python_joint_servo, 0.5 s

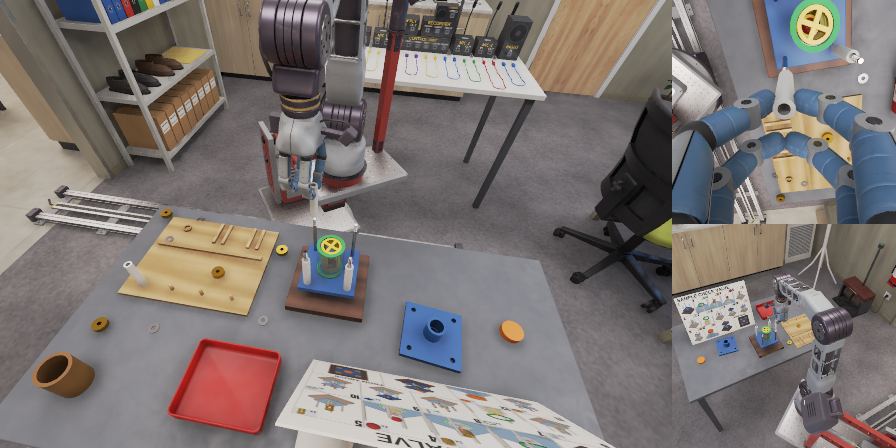R joints 37 1 109 0 70 6, 645 -250 1051, 0 0 -100, 73 -68 0, 11, tips 18 -12 147, 18 14 146, -18 7 144, -18 -7 144. Torso joints 291. Base. Camera 1062 -397 1422, -60 31 -73, 43 90 4
arm.servo_j([0.647, 0.021, 1.902, -0.001, 1.223, 0.101])
arm.gripper.move(0.011)
arm.move_thumb(0.018, -0.012, 0.147)
arm.move_index(0.018, 0.014, 0.146)
arm.move_middle(-0.018, 0.007, 0.144)
arm.move_ring(-0.018, -0.007, 0.144)
torso.move(0.291)
base.move(0.000, 0.000, 0.000)

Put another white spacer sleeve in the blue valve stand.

arm.servo_j([0.643, 0.028, 1.923, 0.000, 1.195, 0.105])
arm.gripper.move(0.000)
arm.move_thumb(0.018, -0.006, 0.144)
arm.move_index(0.018, 0.006, 0.143)
arm.move_middle(-0.018, 0.005, 0.143)
arm.move_ring(-0.018, -0.004, 0.143)
